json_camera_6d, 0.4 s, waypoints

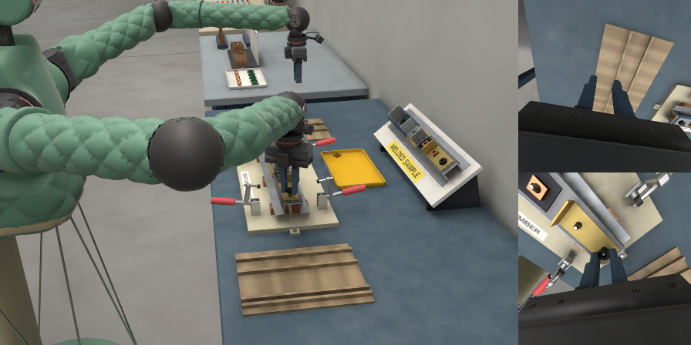R 76 40 1425, 4 90 43, 92 14 -38, 17. L 139 -340 2040, 4 90 42, 11 42 -90, 26. Base. Camera 748, -4 -90 -43
{"right": {"position": [0.076, 0.040, 1.425], "rotation": [0.399, -0.408, 0.822, 0.916, 0.140, -0.375], "gripper": 0.017}, "left": {"position": [0.139, -0.340, 2.040], "rotation": [0.993, -0.084, 0.084, 0.112, 0.418, -0.902], "gripper": 0.026}, "base": [0.000, 0.000, 0.000]}

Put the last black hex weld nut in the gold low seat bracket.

{"right": {"position": [0.077, 0.049, 1.429], "rotation": [0.399, -0.407, 0.821, 0.916, 0.140, -0.375], "gripper": 0.032}, "left": {"position": [0.139, -0.340, 2.040], "rotation": [0.993, -0.084, 0.084, 0.112, 0.419, -0.901], "gripper": 0.026}, "base": [0.000, 0.000, 0.000]}
